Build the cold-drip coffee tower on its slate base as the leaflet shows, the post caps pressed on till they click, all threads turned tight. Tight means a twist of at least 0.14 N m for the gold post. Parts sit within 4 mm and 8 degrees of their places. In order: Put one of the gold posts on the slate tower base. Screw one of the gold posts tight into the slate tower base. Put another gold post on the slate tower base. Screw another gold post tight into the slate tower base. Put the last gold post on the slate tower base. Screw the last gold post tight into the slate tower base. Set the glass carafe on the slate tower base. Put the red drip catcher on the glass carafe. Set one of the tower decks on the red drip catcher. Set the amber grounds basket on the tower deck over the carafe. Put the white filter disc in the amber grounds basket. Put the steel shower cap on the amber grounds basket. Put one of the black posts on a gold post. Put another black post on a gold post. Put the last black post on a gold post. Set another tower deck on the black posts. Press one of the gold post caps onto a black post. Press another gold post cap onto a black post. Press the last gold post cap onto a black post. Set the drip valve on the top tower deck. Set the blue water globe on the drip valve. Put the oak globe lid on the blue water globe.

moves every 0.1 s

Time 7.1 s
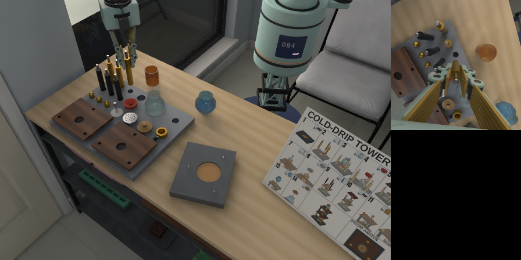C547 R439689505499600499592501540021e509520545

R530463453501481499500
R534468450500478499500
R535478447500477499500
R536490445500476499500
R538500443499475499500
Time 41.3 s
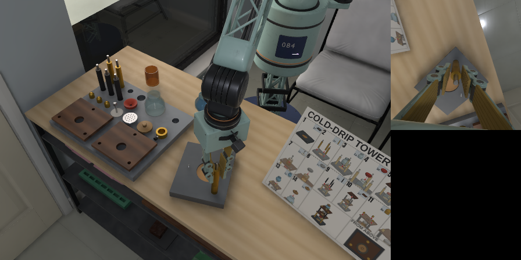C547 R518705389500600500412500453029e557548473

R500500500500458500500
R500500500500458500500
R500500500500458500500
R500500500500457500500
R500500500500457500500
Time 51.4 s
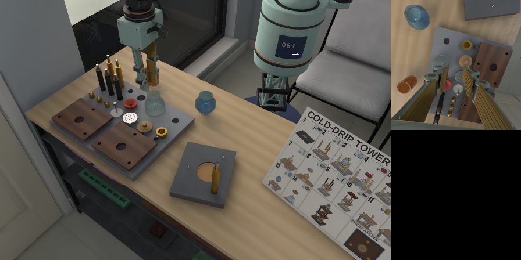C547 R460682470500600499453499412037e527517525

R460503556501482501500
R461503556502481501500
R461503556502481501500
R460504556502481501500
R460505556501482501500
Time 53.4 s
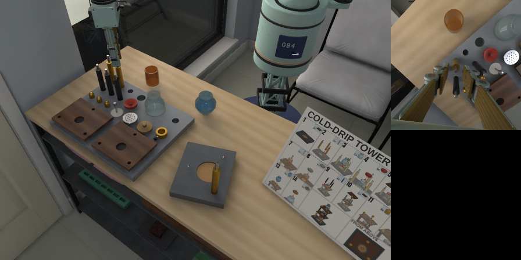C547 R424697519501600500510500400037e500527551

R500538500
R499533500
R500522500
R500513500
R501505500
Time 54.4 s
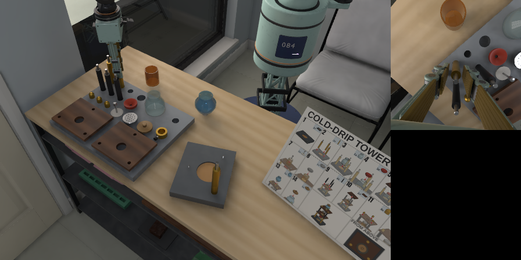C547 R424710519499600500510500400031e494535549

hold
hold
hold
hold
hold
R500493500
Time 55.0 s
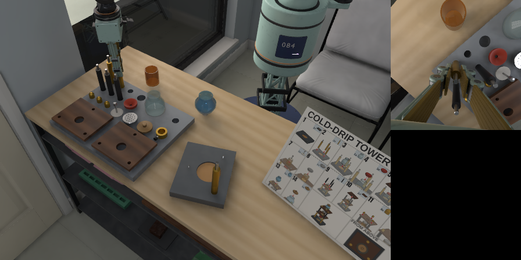C547 R424710519500600500510500400021e494535549

R501484499
R503467497500497500500
R507455493500492500500
R520453482500480499500
R532461470501468499500
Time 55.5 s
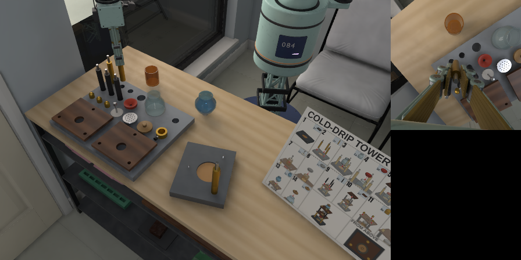C547 R430692514499600499529499404021e503524550

R540470461501460499500
R544473458501456499500
R544476457500455499500
R545479457500454498500
R546486457500453498500
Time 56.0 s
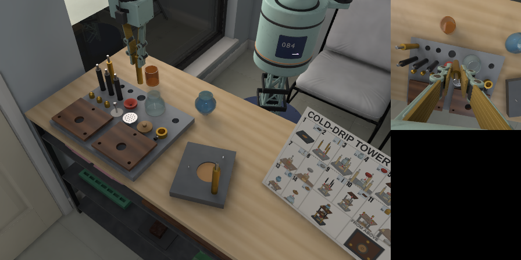C547 R453679493498600500589502454021e522512540

R547493456500452498500
R548499455500452498500
R548502455500452498500
R548507455499452498500
R547511455499453498500
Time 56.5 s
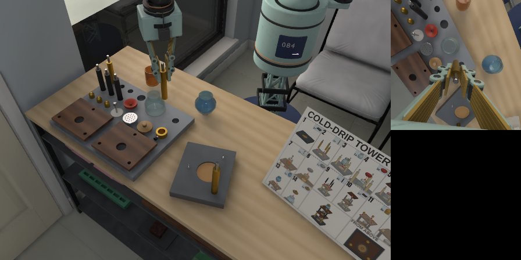C547 R477680470499600501593501538021e536509527

R546515455499453499500
R546516456499453499500
R547517457499454499500
R547517456499454498500
R547517456499453498500
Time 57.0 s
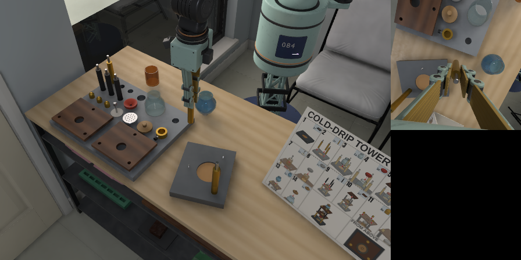C547 R501688448499600501533499594021e547514511

R546517456499453498500
R546517457499454499500
R544517458498456499500
R538516464498462499500
R531515471498469498500
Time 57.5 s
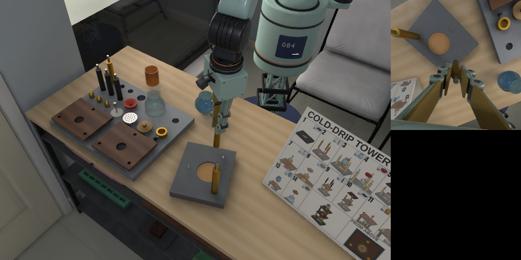C547 R523696428498600501459498591021e559521495

R521511480499479498500
R512507488499487499500
R505504494499494499500
hold
R500499500
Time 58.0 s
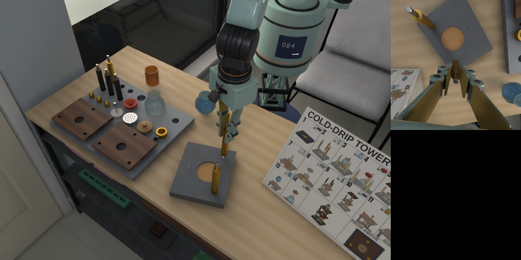C547 R528699424500600501444499583021e561524491

R500499500499500500500
hold
hold
R499501500
R499503499
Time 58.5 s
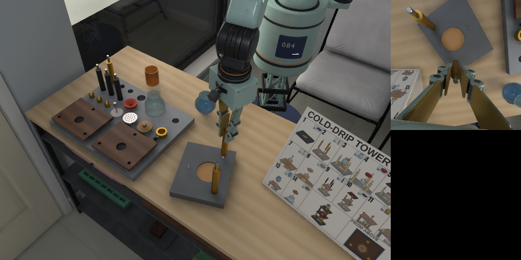C547 R528699423500600500444500583021e561523491

R499504499
R500504500
R500504501
R500504500
hold
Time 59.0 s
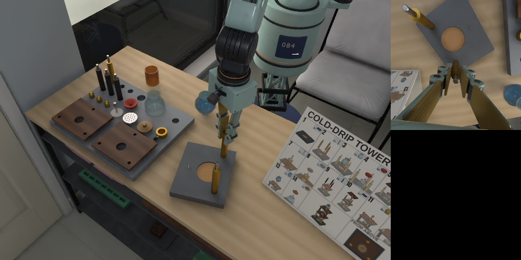C547 R528702423500600500444500583021e560525490

hold
R500500500
hold
hold
R500501500
R500503500
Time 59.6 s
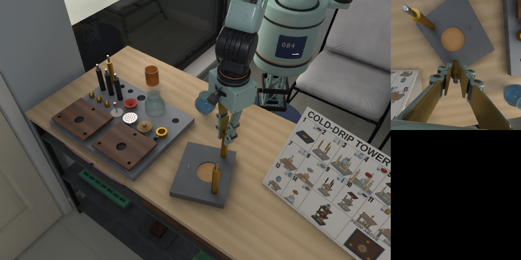C547 R528702423500600500444500583021e560525490

R500504500
R500503500500503500500
R500502499500517500500
R500502499500533500500
R500502500500541500500
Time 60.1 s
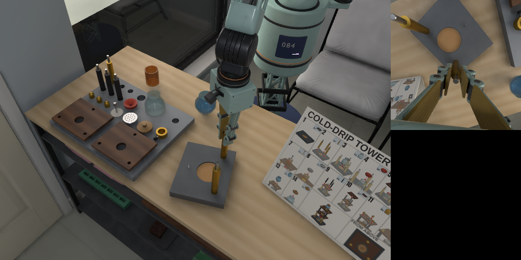C547 R528703423500600500465500594021e560526489

R500502500500543500500
R500502500500543500500
R500502500500543500500
R500502500500543500500
R500502500500543500500
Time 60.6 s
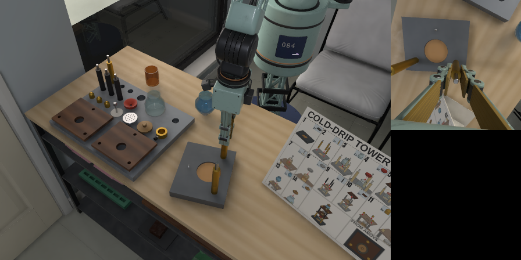C547 R528703423500600500541500591021e560526489

R500502500500543500500
R500502500499543500500
R500502500499543500500
R500502500499543500500
R500502500500543500500
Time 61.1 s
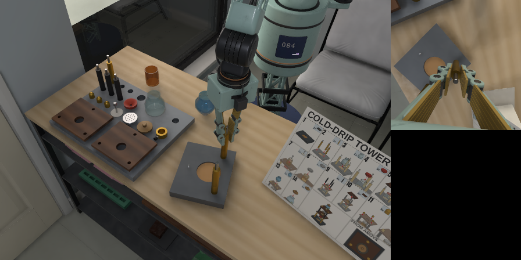C547 R528703423500600500593501537021e560526489

R500502500500543500500
R500502500500543500500
R500502500500543500500
R500502500499543500500
R500502500499543500500
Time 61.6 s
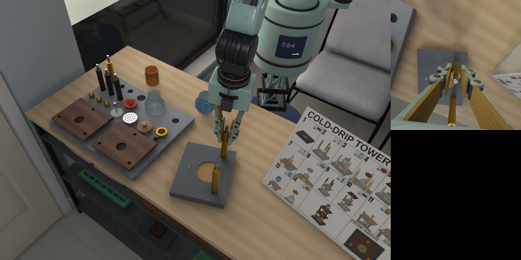C547 R528703423499600500592501461021e560526489

R500502500500543500500
R500502500500543499500
R500502500500543499500
R500502500499543500500
R500502500499543500500
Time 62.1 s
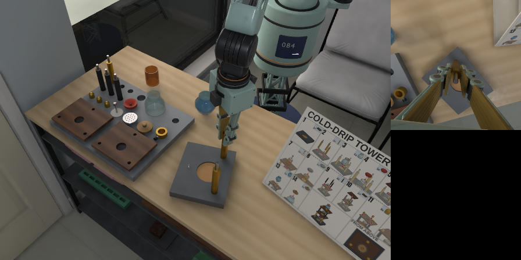C547 R528703423500600500539501408021e560526489

R500502500499543500500
R500502500500543499500
R500502500499542500500
R500502500499542500500
R500502499499543500500
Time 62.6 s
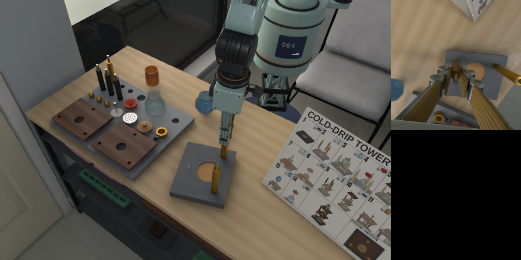C547 R528703423499600500464500407021e560526489

R500502499499543500500
R500502500499543500500
R500502500499543500500
R500502500499543500500
R500502499499543500500
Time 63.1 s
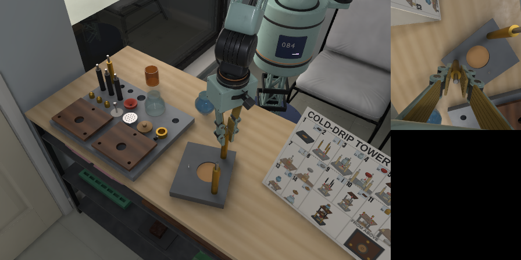C547 R528703423500600500409500459021e560526489

R500503499500538500510
R500503499500522500508
hold
hold
hold
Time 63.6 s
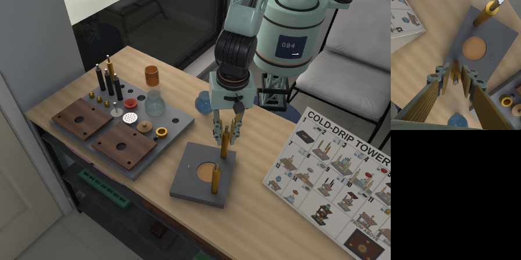C547 R528704423500600500400500493029e560527489

hold
hold
hold
R500500500500483500500
R500500500500466500500
R500500500500458500500
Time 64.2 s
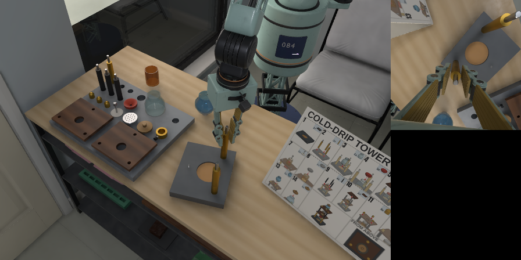C547 R528704423500600500407500462029e560527489

R500500500500458500500
R500500500500458500500
R500500500500457500500
R500500500500457500500
R500500500500458500500
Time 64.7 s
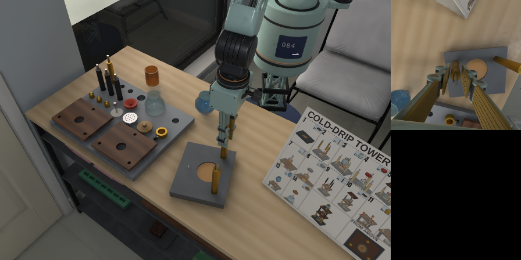C547 R528704423500600500460500408029e560526489

R500500500500458500500
R500500500500458500500
R500500500500457500500
R500500501500457500500
R500500500500458500500
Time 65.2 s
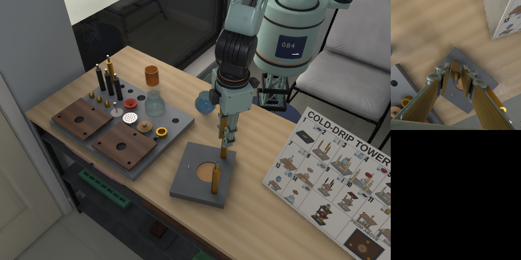C547 R528704423500600500536500407029e560526489

R500500500500458500500
R500500500500458500500
R500500500500458500500
R500500500500458500500
R500500500500458500500
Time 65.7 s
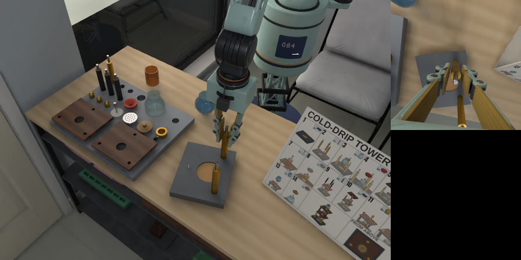C547 R528704423500600500591500458029e560526489

R500500500500457500500
R500500500500457500500
R500500500500458501500
R500500500500458501500
R500500500500458500500
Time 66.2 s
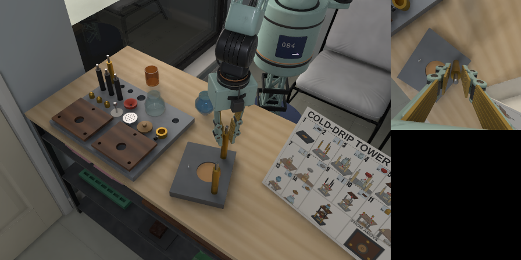C547 R528704423500600500594500534029e560526489

R500500500501458500500
R500500500500458500500
R501500500500457500500
R500500500500458500500
R500500500500458500500
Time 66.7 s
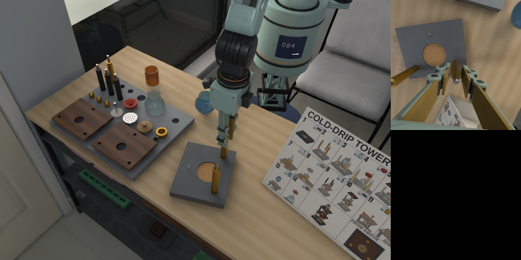C547 R528704423500600500544500590029e560526489

R500500500500458500500
R499500500500458500500
R500500500500458500500
R500500500500457500500
R500500500500457500500
